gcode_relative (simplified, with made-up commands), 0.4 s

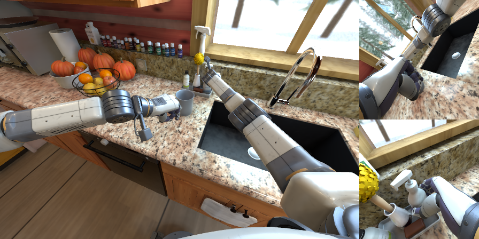R 884 -365 1069, 75 16 -64, 21 -98 0, 49, tips 16 15 125, 21 79 125, 4 80 125, -13 77 122, -28 75 109. L 486 -74 1158, 27 -32 -91, -28 87 -40, 0, tips 21 -45 80, 17 -48 125, 6 -44 74, -10 -40 66, -22 -39 60. Base. Head -11 46. Camera 128 -16 1521, 68 -14 -72, -20 -98 0

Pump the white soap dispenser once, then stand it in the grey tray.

T1 G91 G1 X0.0 Y0.0 Z0.0 A0.0 B0.0 C0.0 S51.2
T1 M100 (thumb) -1.0 -26.4 5.1
T1 M100 (index) 0.7 16.3 2.3
T1 M100 (middle) 0.2 9.7 1.3
T1 M100 (ring) -0.8 5.8 1.2
T1 M100 (little) -0.1 2.7 0.0
